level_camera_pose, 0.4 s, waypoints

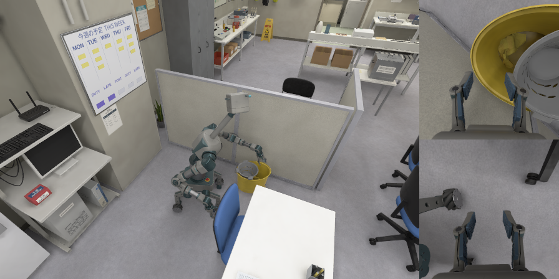R 19 1889 1086, 27 96 -2, -18 3 -98, 52. L 576 1804 1663, 35 94 -3, -92 34 -20, 60. Base. Camera 2197, -1 66 75, 100 1 0
R505972522527596498482503402052 L644951666535594497408534480060 B500500500

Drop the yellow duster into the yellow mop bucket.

L641939664535594497408534480060
